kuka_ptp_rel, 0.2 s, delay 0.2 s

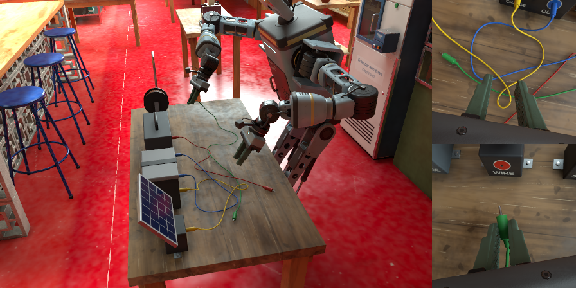R joints 120 29 -117 114 -125 57 -98, 517 -81 124, 50 16 -85, 29 -96 -1, 13. L joints 121 99 -108 116 75 -56 20, 428 525 159, 51 0 -86, 0 -100 0, 30. Torso joints 462. Base. Camera 705 1582 903, -15 -84 -53, -98 20 -3

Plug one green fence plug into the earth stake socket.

R: PTP_REL {A1 0.53, A2 3.93, A3 -1.50, A4 -2.61, A5 1.23, A6 -1.40, A7 -1.27}
R: GRIP(0.0)
L: PTP_REL {A1 -0.23, A2 -0.15, A3 -0.31, A4 -0.14, A5 -0.15, A6 0.28, A7 0.09}
SET_torso({t1 1.4})
